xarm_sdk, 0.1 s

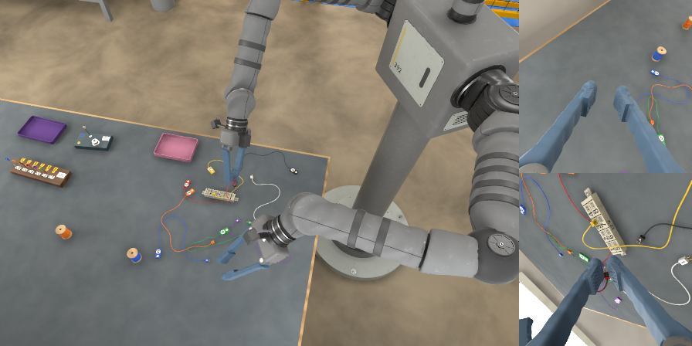R 645 17 73, 32 54 -78, -69 -43 -58, 6. L 731 318 186, 77 0 -64, 0 -100 0, 25. Camera 730 610 1016, -16 -52 -84, -95 31 -2
right.set_servo_cartesian([645.4, 16.6, 73.5, -143.2, 13.4, -47.9])
right.set_gripper_position(41)
left.set_servo_cartesian([730.9, 318.2, 185.9, 179.6, -50.3, 0.6])
left.set_gripper_position(170)

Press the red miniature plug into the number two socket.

right.set_servo_cartesian([649.5, 13.8, 72.8, -148.0, 18.9, -57.7])
right.set_gripper_position(28)
left.set_servo_cartesian([730.9, 318.0, 185.9, 179.6, -50.3, 0.5])
